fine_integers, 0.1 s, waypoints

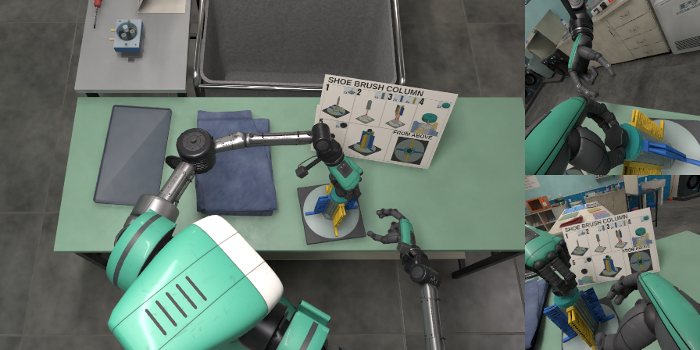R 439 -255 233, 1 74 -67, 100 -1 0, 51, tips 15 14 125, 24 80 125, 6 80 125, -10 40 66, -22 39 60. L 484 -118 234, 6 -4 -100, 22 98 -3, 28, tips 16 -28 124, 23 -72 126, 6 -70 125, -10 -44 56, -22 -42 51. Base. Camera -36 -137 1531, 32 17 -93, 50 -86 1
43947,-25471,23274,-17434,-17157,-7671,5076,1533,1386,12460,2390,7972,12541,627,7953,12528,-986,3986,6585,-2174,3899,5964,48361,-11825,23399,3369,30547,-557,2834,1553,-2782,12417,2267,-7229,12567,572,-7003,12527,-994,-4353,5561,-2226,-4226,5063,0,0,0

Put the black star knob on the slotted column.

43848,-25475,23330,-17427,-17158,-7682,5113,1538,1396,12462,2391,8014,12513,625,7958,12524,-991,4004,6549,-2155,3901,5970,48310,-12011,23362,9546,29303,-759,1395,1948,-5675,11321,2098,-5291,12053,593,-5780,12113,-1001,-4368,5532,-2192,-4228,5066,1,-5,5
